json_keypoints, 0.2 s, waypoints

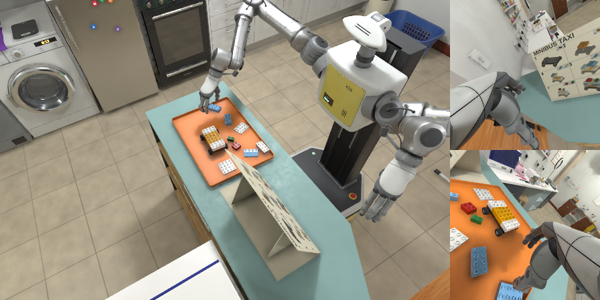R 591 -340 95, -1 -4 -100, 92 40 -2, 77, tips 11 4 134, 26 97 135, 7 97 135, -11 43 71. L 424 459 291, 0 0 -100, -91 -42 0, 104, tips 9 10 133, 25 -112 135, 6 -113 135, -11 -113 131. Base. Camera 977 633 1089, -25 -55 -79, -88 47 -5
{"right": {"points": [591.7, -334.5, 215.3, 546.7, -359.1, 96.5, 635.5, -320.5, 94.3], "thumb": [11.0, 4.2, 133.6], "index": [25.7, 97.1, 135.5], "middle": [7.1, 97.4, 135.3], "ring": [-10.6, 43.4, 71.2]}, "left": {"points": [423.3, 459.3, 410.9, 367.6, 432.6, 290.8, 479.8, 484.8, 290.9], "thumb": [8.8, 9.9, 133.1], "index": [24.9, -112.5, 134.8], "middle": [6.5, -112.6, 135.3], "ring": [-11.4, -113.2, 131.3]}, "base": [0.0, 0.0, 0.000]}

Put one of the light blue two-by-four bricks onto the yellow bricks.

{"right": {"points": [564.2, -378.8, 200.7, 524.2, -406.6, 80.9, 604.6, -353.4, 80.5], "thumb": [10.6, 3.9, 133.6], "index": [25.3, 97.7, 135.5], "middle": [6.6, 97.9, 135.3], "ring": [-10.6, 43.6, 70.5]}, "left": {"points": [423.4, 459.9, 410.5, 367.8, 433.2, 290.4, 479.9, 485.4, 290.6]}, "base": [0.0, 0.1, -0.001]}
